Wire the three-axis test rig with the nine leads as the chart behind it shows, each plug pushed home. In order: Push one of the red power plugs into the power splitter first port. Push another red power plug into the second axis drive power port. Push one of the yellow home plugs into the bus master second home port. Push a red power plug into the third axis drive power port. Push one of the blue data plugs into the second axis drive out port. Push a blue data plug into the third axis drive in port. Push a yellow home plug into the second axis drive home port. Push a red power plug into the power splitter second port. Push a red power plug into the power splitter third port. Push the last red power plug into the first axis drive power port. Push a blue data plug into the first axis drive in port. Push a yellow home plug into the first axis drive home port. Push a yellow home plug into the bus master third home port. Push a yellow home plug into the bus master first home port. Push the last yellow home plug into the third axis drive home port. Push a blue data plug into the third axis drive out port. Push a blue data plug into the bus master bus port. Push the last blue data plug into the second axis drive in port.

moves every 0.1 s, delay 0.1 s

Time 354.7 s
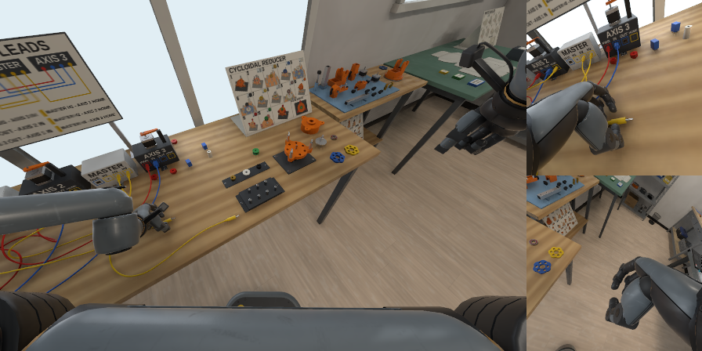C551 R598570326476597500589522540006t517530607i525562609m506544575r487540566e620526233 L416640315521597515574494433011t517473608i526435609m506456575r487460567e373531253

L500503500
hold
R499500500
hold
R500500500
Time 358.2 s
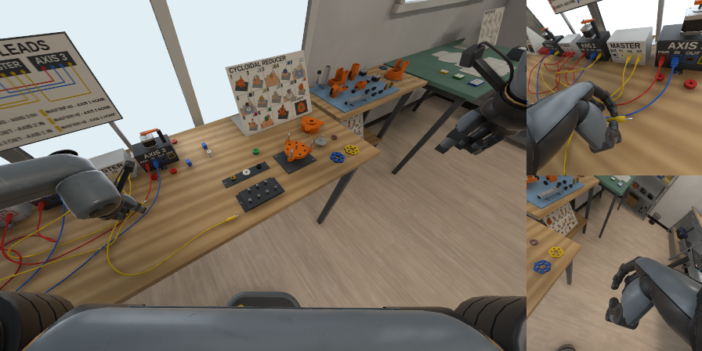C551 R598570326476597500589522540006t517530607i525562609m506544575r487540566e620526233 L398622318522595524598479494000t517466607i525446609m506455564r486457556e373530239

L473495505498472494500
L473496505498472493500
L473497506497473493500
L472499507497473494500
L471504509497472494500
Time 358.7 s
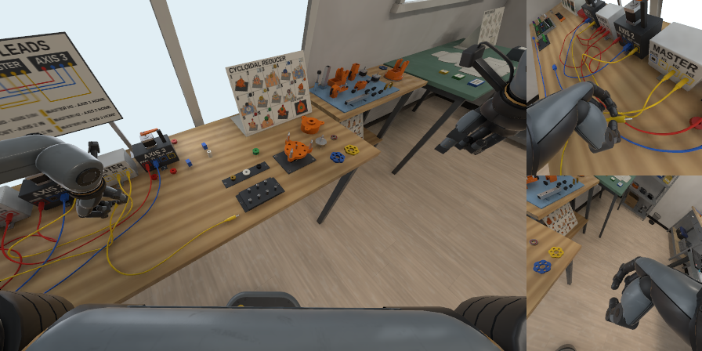C551 R598570326476597500589522540006t517530607i525562609m506544575r487540566e620526233 L383621322520593530584468544000t516465607i525446609m506455564r486457556e373529243

L471508511497473494500
L474511511498477495500
L478512510499482496500
L485509507499488497500
L491505504499492498500
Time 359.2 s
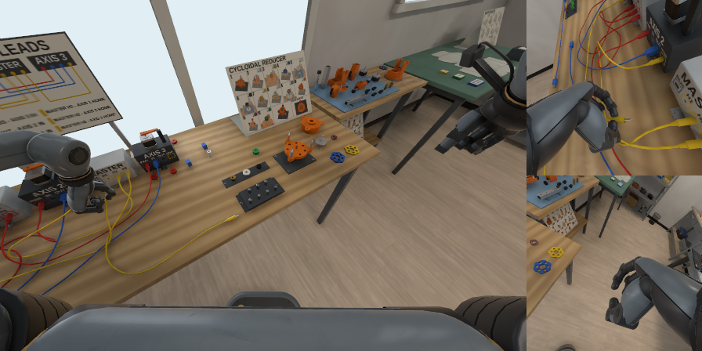C551 R598570326476597500589522540006t517530607i525562609m506544575r487540566e620526233 L371626327516593533558464573000t516465607i525446609m506455564r486457556e373530254

L496502502
Lt504492497i499508495
Lt504495498i500505497m500500499
Lt504496499i500504498
Lt503496498
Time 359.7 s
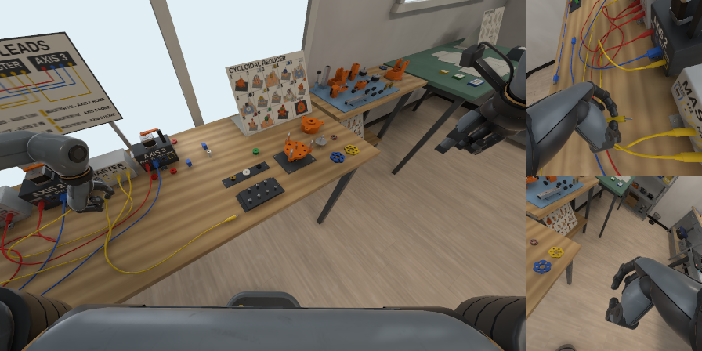C551 R598570326476597500589522540006t517530607i525562609m506544575r487540566e620526233 L370626328516593534555464575000t517466607i525446609m506455563r486457556e373531255

hold
Lt501495498
hold
hold
L494503509498501498500
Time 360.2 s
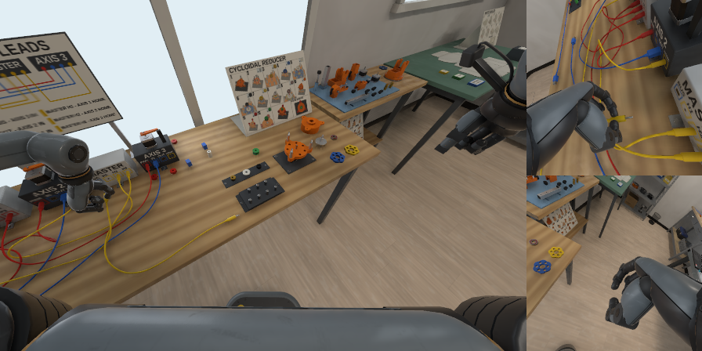C551 R598570326476597500589522540006t517530607i525562609m506544575r487540566e620526233 L370626328516593534555464575000t518466608i525446609m506455563r486457556e373531255

L488507518495502497500
L484510525496502498500
L482511529t501494497i499506496m500500501
L484508526t502493497i500507495
L487505521t502492497i500508495
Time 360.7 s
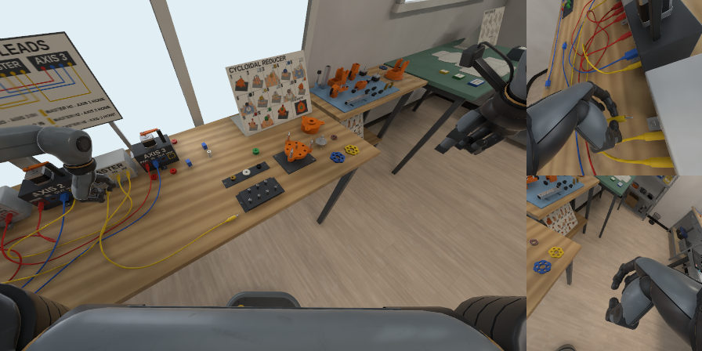C551 R598570326476597500589522540006t517530607i525562609m506544575r487540566e620526233 L362631340519594528555466576000t517466607i525446609m506455563r486457556e376535269

L491502515t502491496i499509494
L494501511t502490496i499510494
L496500507t502491496i499509494
L497500505t502494498i500506497m500500499
L497500504t502495498i500505497
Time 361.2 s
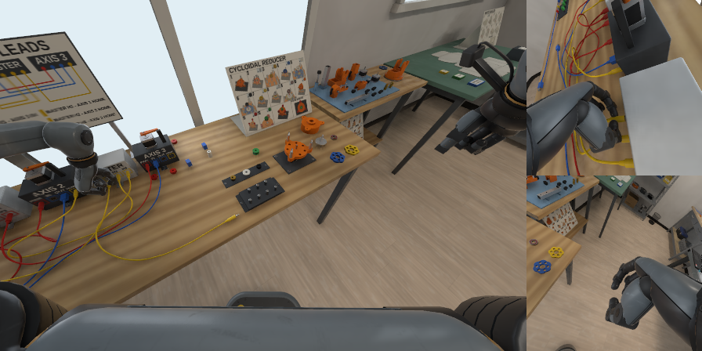C551 R598570326476597500589522540006t517530607i525562609m506544575r487540566e620526233 L358632346519594529556465576000t517466607i525446609m506455564r486457556e377537275

L498500503
hold
hold
L500500502t502493497i499507495m500500501r500500501
L499500503t502489495i499511493m500500502
L499500504t503485493i499515490m500500501
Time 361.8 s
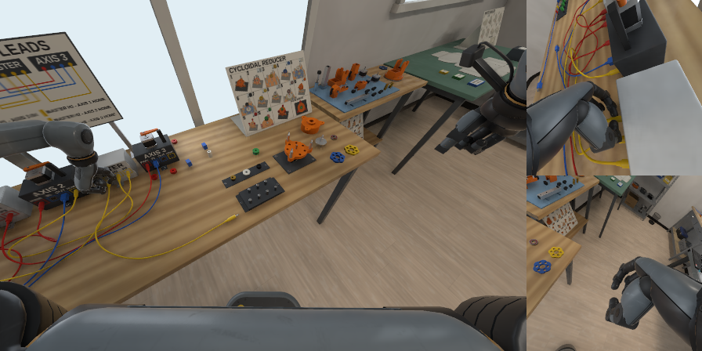C551 R598570326476597500589522540006t517530607i525562609m506544575r487540566e620526233 L358632347519594529556465576000t517466607i525446609m506455563r486457556e377538276

L498500505t504483491i499516488
L498501506t505482490i499518486
L498501508
L498500508
L497499510i499518487
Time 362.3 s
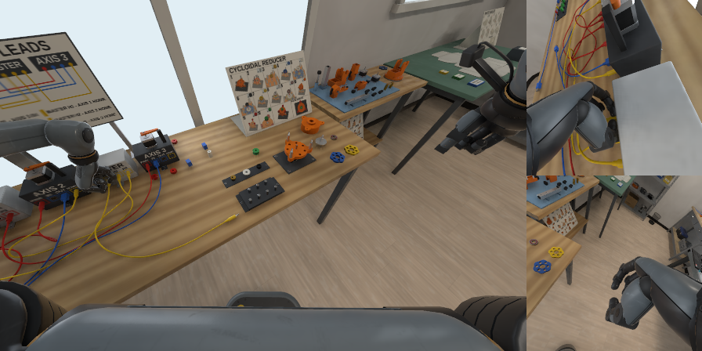C551 R598569326476597500589522540006t517530607i525562609m506544575r487540566e619526233 L357632349519594528555466576000t516464607i525446609m506455564r486457557e378539278

L496500511
L496500513
L496500513
L497500512
L497499511501501500500t507484491r500500499
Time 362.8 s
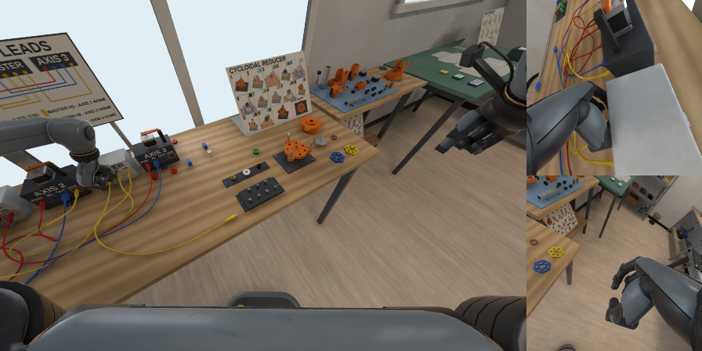C551 R598569326475597500589522540006t517530607i525562609m506544575r487540566e619526234 L356632351519594528555466576000t513462606i525446609m506455564r486457557e379540281

hold
R499501503
L498500510
hold
hold
L499500507t506489494i499514491
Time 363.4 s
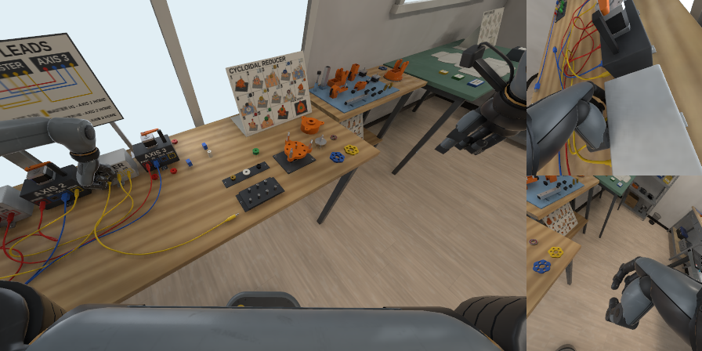C551 R598570327475597500589522540006t517530607i525562609m506544575r487540566e619526234 L355632352519594529556466576000t512462606i525446609m506455564r486457556e379540281

L499499504t502496498i499505497
L499499503t500501500i500499500
R499500502 L498499502t500501500i500499500
L499500501t500502500i500499500
R499500501 L499500500t501503500i500498500
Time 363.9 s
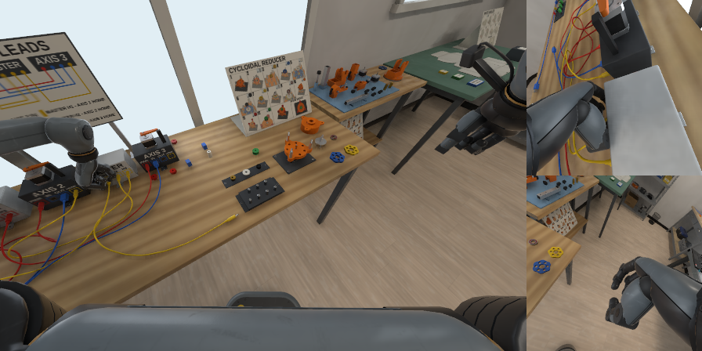C551 R598570326476597500589522540006t517530607i525562609m506544575r487540566e620526233 L355632351519594529556465575000t511463606i525444609m506455564r486457556e379540279

Lt502507501i501494500m500500502r500501502
Lt505508501i501494499m500501505r500501505
Lt506508502i500496500m500500506r500503506
Lt508506502i500499500m500500506r500502507
R500500501 L498495500t507508501i500497500m500500506r500501505
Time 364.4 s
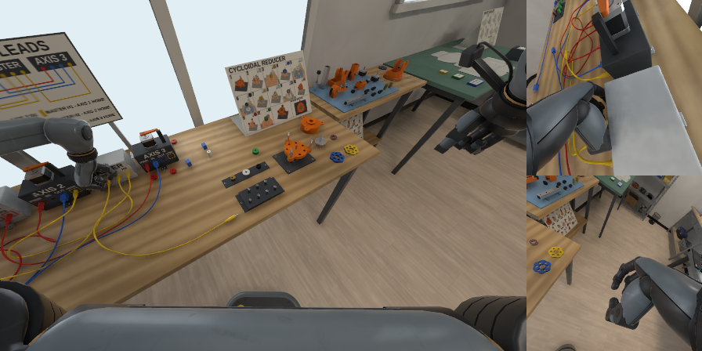C551 R597570326476597500589522540006t517530607i525562609m506544575r487540566e619526233 L355632351519594529556465575008t514471607i525438609m506456569r487460561e378539279

L496485497t507507501r500500504
L498476487500501500500m500501503
L504470474500504500500t506504501
L518474462500510501500t502501500m500500501r500500501
L535484456501516503500t497496500
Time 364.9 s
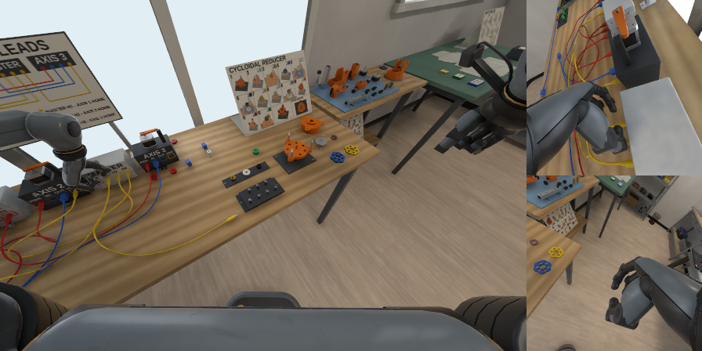C551 R598570326476597500589522540006t517530607i525562609m506544575r487540566e620526233 L357622342519594529561465572016t522479608i526435609m506456574r487460566e375532264

L550493462502520505500t496495500
L560499475503523505500t496495500
L565503484503525505500
L566505488502526506500
R500500500 L566505489502526506500
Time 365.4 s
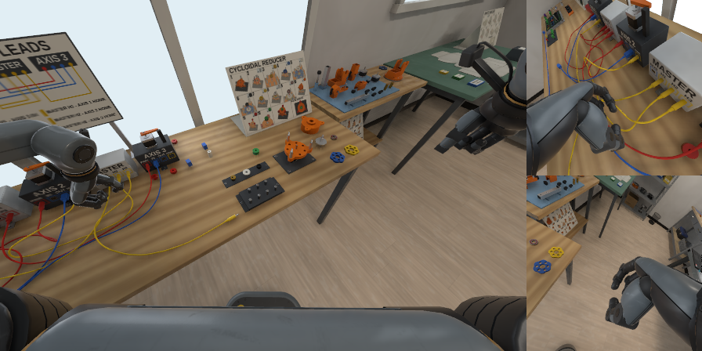C551 R598570327476597500589522540006t517530607i525562609m506544575r487540566e620526233 L385619327521594526587470539011t517473608i526435609m506456575r487460567e373529250

L567504489503526505500
L566505488503525505500e504497525
L566505489503525505500
L566503490503526506500
L566505489503526506500
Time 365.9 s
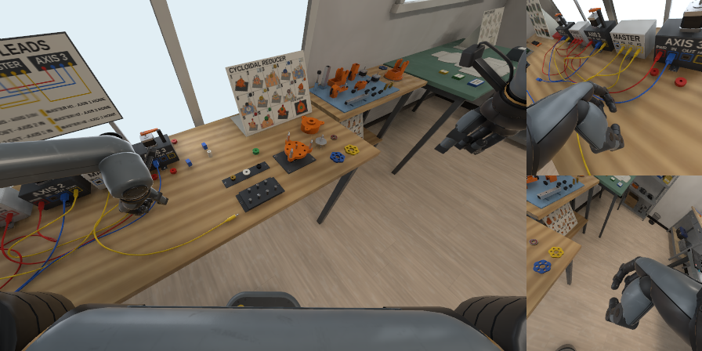C551 R598569326476597500589522540006t517530607i525562609m506544575r487540566e620526233 L421622321522595521598479492011t517473608i526435609m506456575r487460567e376528266

L566505489504525505500
L566504489503525505500
L560503490503523505500e543506561
L550503491503520504500e544505549
L536503493502514503500e533505533
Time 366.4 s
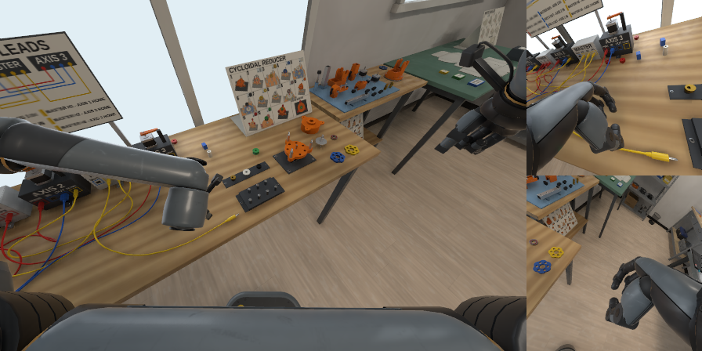C551 R598570326476597500589522540006t517530607i525562609m506544575r487540566e620526233 L455624315520596518586491449011t517473608i526435609m506456575r487460567e395531298

L523502496501509502500
L512501497500505501500
L504500499500502500500
L500500500
hold
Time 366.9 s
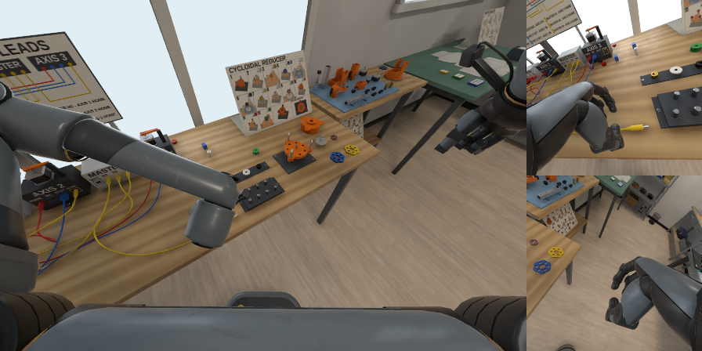C551 R598569326476597500589522540006t517530607i525562609m506544575r487540566e620526233 L464625313519597517579495439011t517473608i526435609m506456575r487460567e402533303

hold
hold
L503507502
L506515505500501500500
L509521507
L511523508500501500500
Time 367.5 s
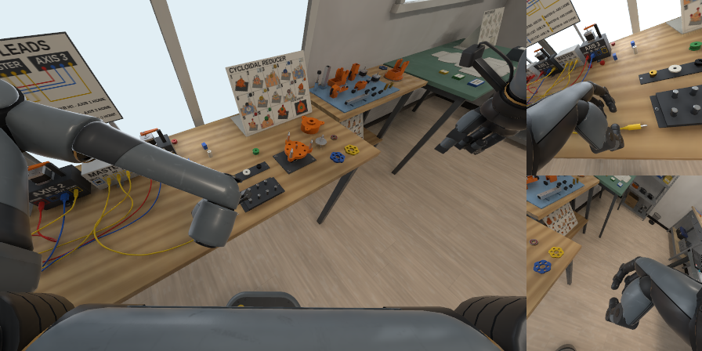C551 R598569326476597500589522540006t517530607i525562609m506544575r487540566e620526233 L465629315519597517579495439011t517473608i526435609m506456575r487460567e405537307

L510525506
L507525504
L503518502501501499500
L501509501
L500503500500500500500
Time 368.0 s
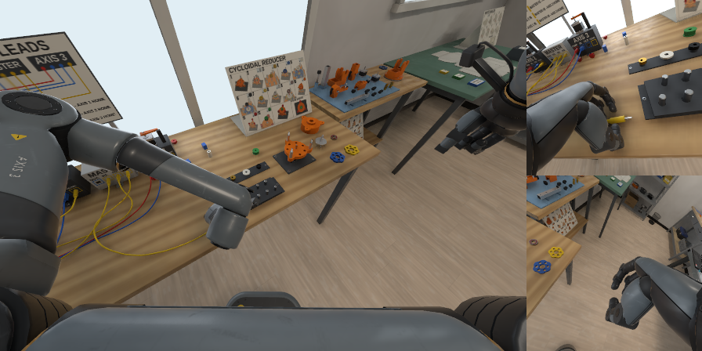C551 R598570326476597500589522540006t517530607i525562609m506544575r487540566e619526233 L469641317520597517578494438011t517473608i526435609m506456575r487460567e410544310

hold
Lt500500499i500502499
Lt501497499i500504499m500500497r500499498
Lt501495498i500506498r500500497
Lt500501501i500498501m500500501r500500501
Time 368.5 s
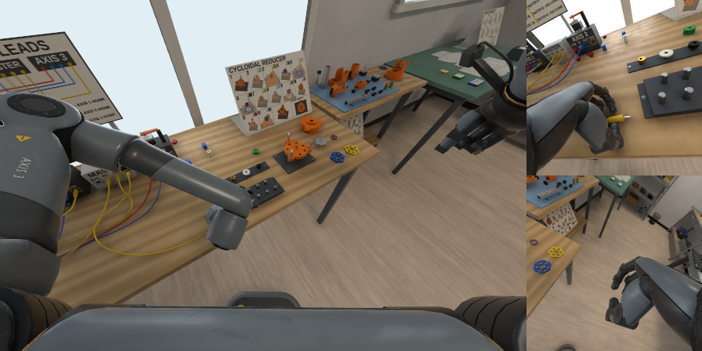C551 R598570326476597500589522540006t517530607i525562609m506544575r487540566e620526233 L469641317520597516578494438007t518471607i525438608m506456573r487459565e410545310

Lm500500502r500500502
L500502500r500500502
L500504500
L500500500i500498501
Lt499502501
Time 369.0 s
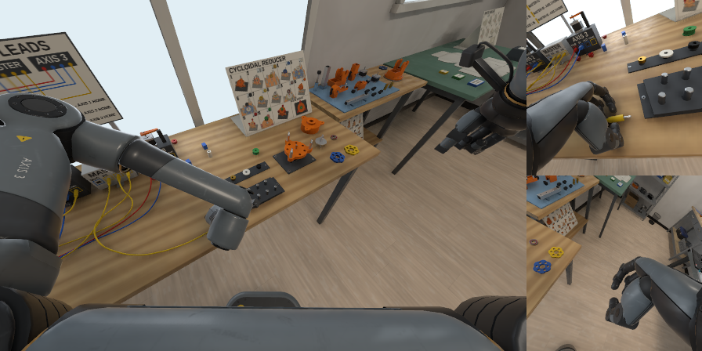C551 R598570326476597500589522540006t517530607i525562609m506544575r487540566e619526233 L469641317520597517578495438010t518472607i526435608m506456575r487460567e410545311

Lt499502501i500498501
hold
hold
hold
hold
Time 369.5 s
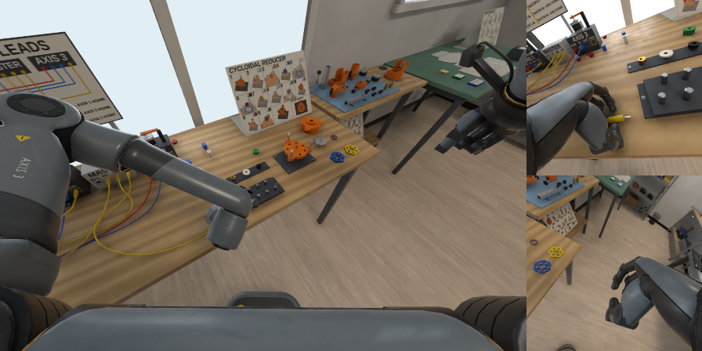C551 R598570326476597500589522540006t517530607i525562609m506544575r487540566e620526233 L469641317520597517578495438011t517473608i526434609m506456575r487460567e410545310

L499501499500497500500t500498500i500502500
L498500498500494500500t500495500i499505500
L498500498500495500500
Li499505500
Li499505500
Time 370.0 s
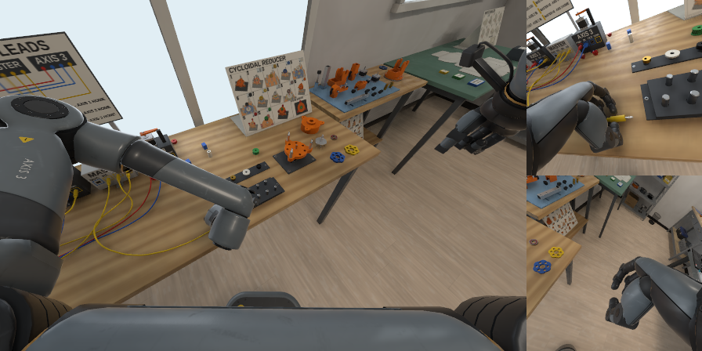C551 R598570326476597500589522540006t517530607i525562609m506544575r487540566e619526233 L469641317519597518582494443004t517469608i525439609m506456575r487460567e411546311

Li499505500
Lt500499500i499505500
Lt500497500i500505500
Lt500499500i500501500
Lt501498499i500502498r500500499
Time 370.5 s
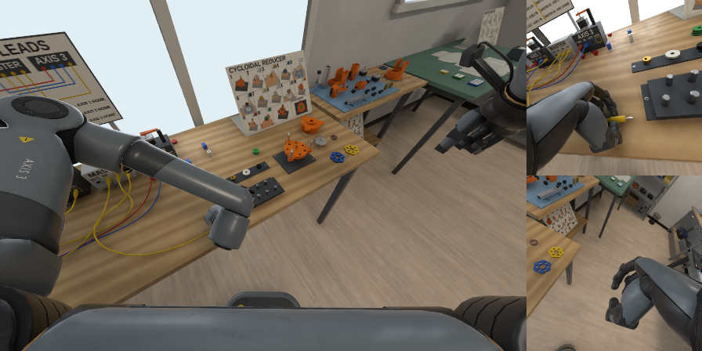C551 R598570326476597500589522540006t517530607i525562609m506544575r487540566e620526233 L469641317519597518582495442000t517467608i525445610m506456575r487460567e411545311

Lt501495497i500504496m500500497r500500497
Lt501493497i499507496
Lm500500497r500500497
L500500500t501493497m500500497r500500497
Li499507497m500500497r500500497
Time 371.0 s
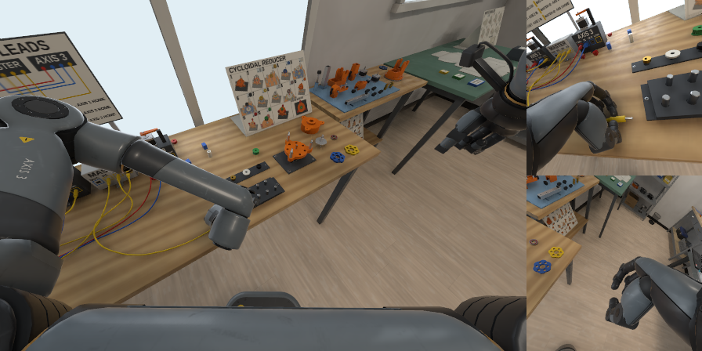C551 R598570326476597500589522540006t517530607i525562609m506544575r487540566e620526233 L469641317519597518582495442000t517466607i525446608m506456571r487460563e411546311

Lt501495498i499504498m500500497r500500497
L500497500m500500497r500500497
L500492500m500500497
L500484500m500500497r500499497
L499477501500499500500m500500497
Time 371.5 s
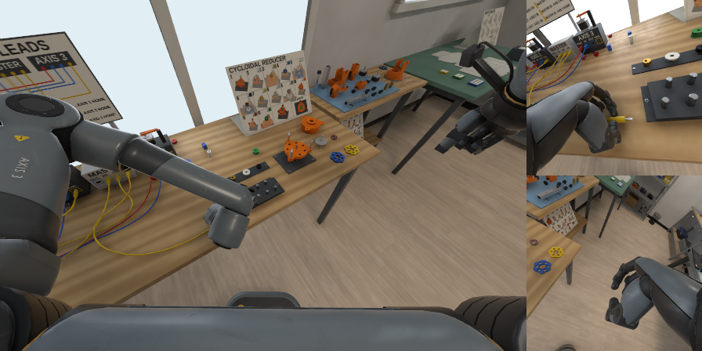C551 R598570326476597500589522540006t517530607i525562609m506544575r487540566e620526233 L469637317519597518582495442000t516466607i525446609m506456566r487459559e410543310

L495466504500495499500
L490457508499491499500
L481457515498483498500t502495498m500499499r500499499
L472463521498476497500t502494498i500506497
L468474525498472497500t502493497i499507496r500499499
